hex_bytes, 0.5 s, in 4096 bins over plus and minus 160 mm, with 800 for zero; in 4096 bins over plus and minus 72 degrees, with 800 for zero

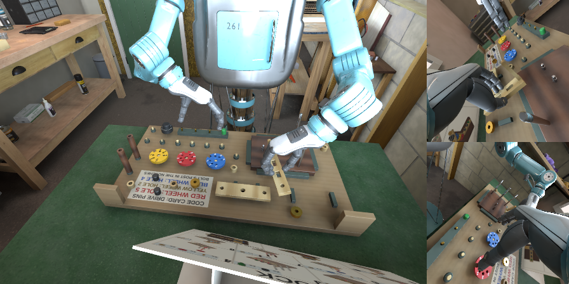R -49 365 502, 0 100 0, 97 0 -23, 96, tips 15 -12 123, 21 106 124, 4 106 125. L 158 422 366, -2 100 -1, 100 2 8, 20, tips 16 -31 123, 23 -65 125, 6 -68 125. Base. Camera 1306, -2 66 75, 100 3 0

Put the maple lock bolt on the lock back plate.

8008008008008008000008008008008008008008008008008F57947E080280CA50F1F8017F3805800800800800800800800800800
